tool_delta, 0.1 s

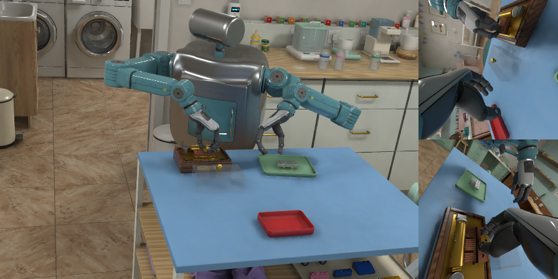R 64 792 1801, -1 100 -1, 95 1 -31, 17, tips 17 29 125, 24 59 125, 7 62 125. L 285 741 1702, 16 82 -54, 96 0 28, 41, tips 15 -19 125, 24 -75 125, 6 -75 125. Base. Camera 1680, 4 39 92, 100 -9 0

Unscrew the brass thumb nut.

R498501500499501450485t499527489i497489496m499488495 L500500501500500500500t500500500i500500500m500500500
